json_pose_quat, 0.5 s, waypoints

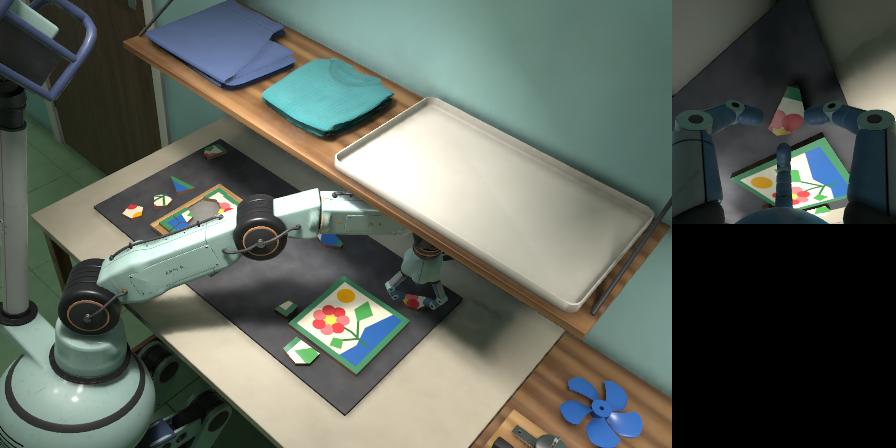R 508 -444 32, 0 1 -100, -89 -45 -1, 49, tips 0 -33 133, 28 16 133, -28 16 133. Base. Camera -407 -895 1178, 58 44 -69, 66 -75 7
{"arm": {"position": [0.508, -0.444, 0.032], "rotation": [0.006, -0.852, 0.524, 0.001], "gripper": 0.049, "thumb": [0.000, -0.033, 0.133], "index": [0.028, 0.016, 0.133], "middle": [-0.028, 0.016, 0.133]}, "base": [0.000, 0.000, 0.000]}

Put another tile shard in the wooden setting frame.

{"arm": {"position": [0.502, -0.446, 0.022], "index": [0.029, 0.015, 0.133], "middle": [-0.028, 0.015, 0.133]}}
